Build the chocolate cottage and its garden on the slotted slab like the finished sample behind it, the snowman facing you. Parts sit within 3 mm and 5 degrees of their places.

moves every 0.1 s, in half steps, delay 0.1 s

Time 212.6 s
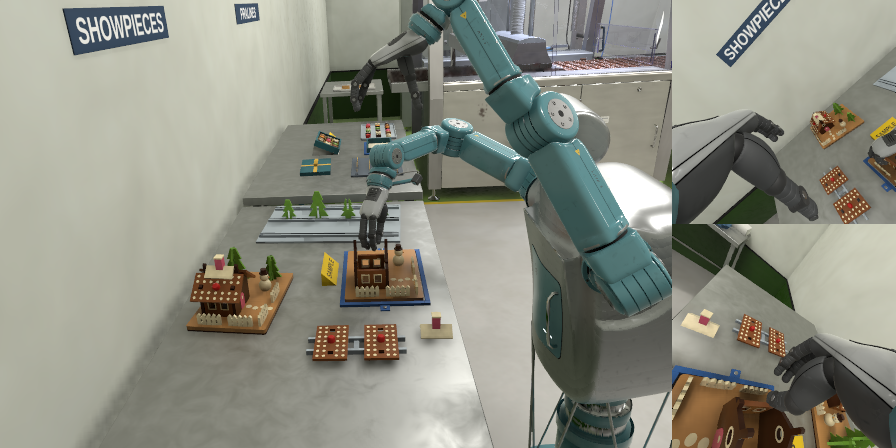C523 R515647545498600495447495415023t515527624i524566626m506566626e579601620 L523553506494600500600506496096t515512623i521394624m504394625e587561475

R464520429500542500500e462454437
R464520429500540500500e460456429
R464522429500540500500e459462419
R464520429500540500500e460466413
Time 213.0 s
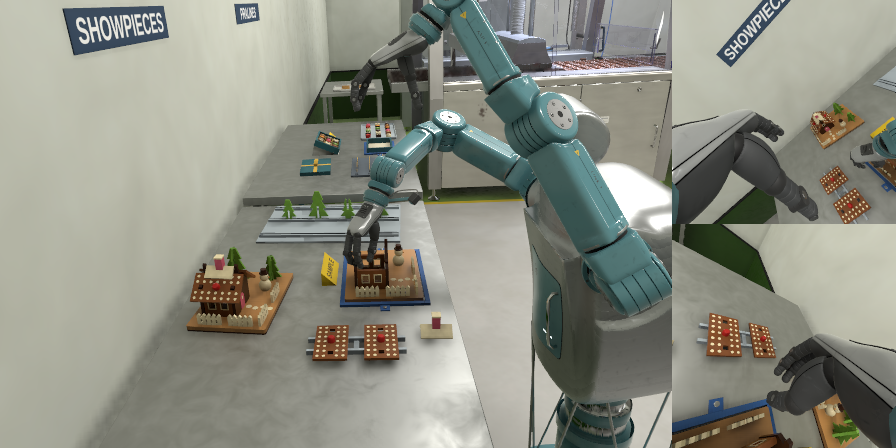C523 R508651530498600497425496434023t515527624i524566626m506566626e571592607 L523553505494600500600506496096t515512623i521394624m504394625e587561475

R465520431502540498500e461476407
R463520431502540498500e464482402
R464522429500542500500
R464520429500542500500e466512404
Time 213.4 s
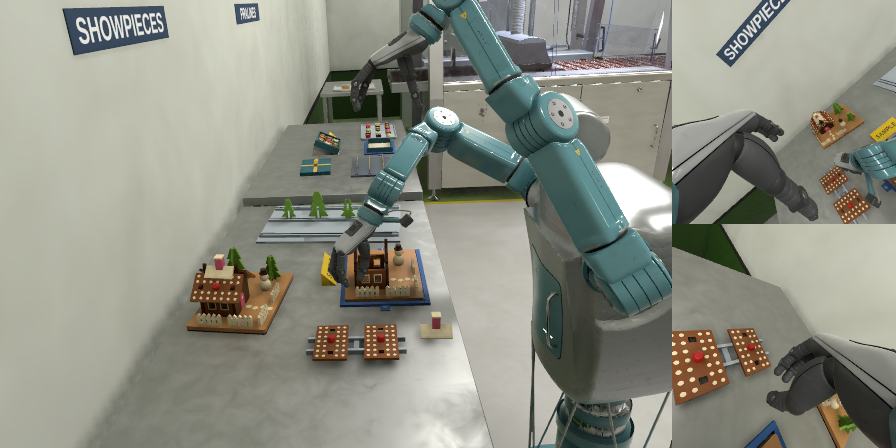C523 R500655516499600498409498458023t515527624i524566626m506566626e562587588 L523553505494600500600506496096t515512623i521394624m504394625e587561475

R464520429500540500500e467528406
R465522431500540498500
R467524432502538500500
R470528438502534500500
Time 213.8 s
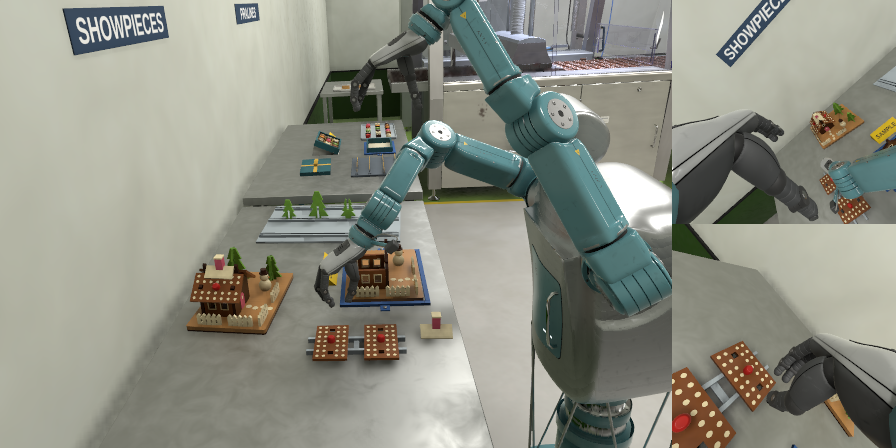C523 R493660501500600499401500486023t515527624i524566626m506566626e556591568 L523553506494600500600506496096t515512623i521394624m504394625e587561475

R476534451500528500500e487554429
R482540466500520500500e487558454
R489540483500510500500e490548475 Le498500498
R497532492500504500500e494530491
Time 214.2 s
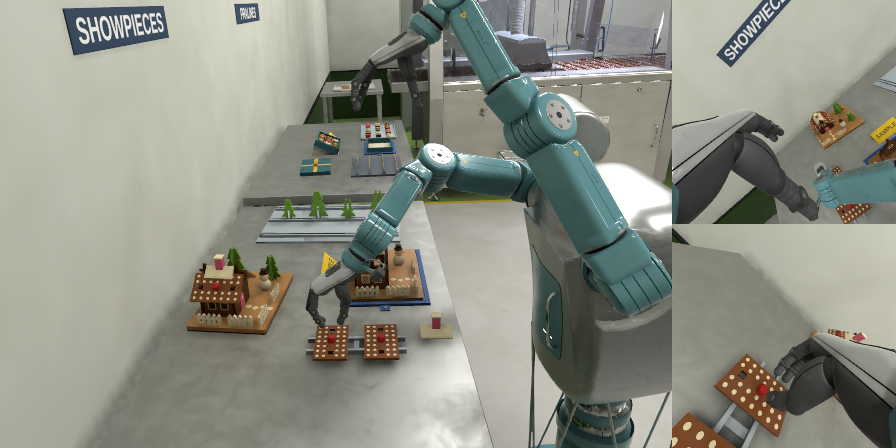C523 R488667492500600500400500504023t515527624i524566626m506566626e553601552 L523553506494600500600506495096t515512623i521394624m504394625e586561474

R500516498e496518501
R500508500e497514505
R498504500e497508505
Le500500500
